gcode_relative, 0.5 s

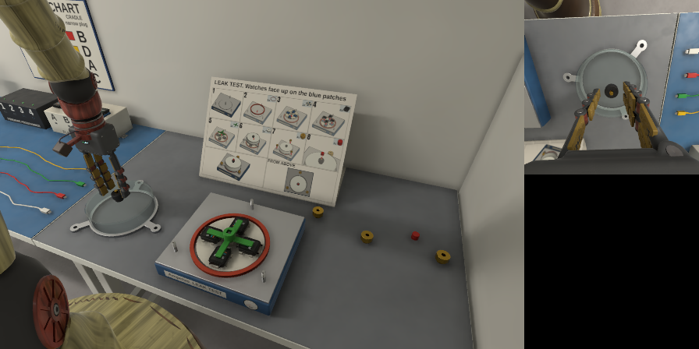R 368 435 871, -1 0 -100, -21 98 0, 48. Base. Camera 66 -241 1393, 65 45 -61, 56 -83 -3

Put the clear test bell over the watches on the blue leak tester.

G91 G1 X-0.6 Y-1.1 Z-12.8 A0.0 B0.0 C0.0 S8.1
